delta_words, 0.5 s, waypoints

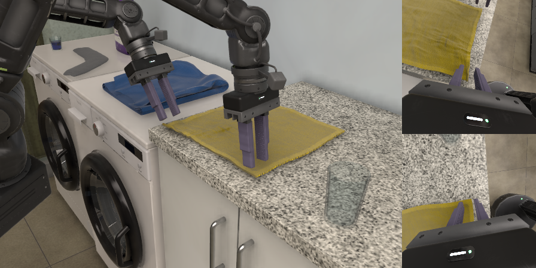R 107 416 701, 10 99 -11, -74 0 -67, 30. L -85 411 915, 39 82 -43, -74 0 -67, 30. Camera 1361, 0 46 89, 100 1 0

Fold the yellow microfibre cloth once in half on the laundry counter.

R right 2 down 29 away 8 tipaway 0 L right 3 down 31 away 11 tipaway 0
